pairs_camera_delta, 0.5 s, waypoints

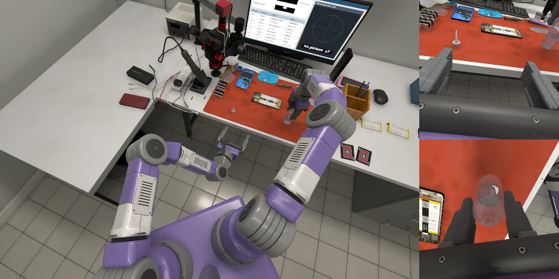R 396 -127 967, 0 48 88, 8 87 -48, 40. L 123 -24 916, 43 -69 58, 90 39 -21, 94. Camera 885, 0 -48 -88

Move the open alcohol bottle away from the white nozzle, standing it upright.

R: position x=+72 y=+14 z=+13 rotation rx=+0.1 ry=+0.1 rz=+0.0 grip=-3
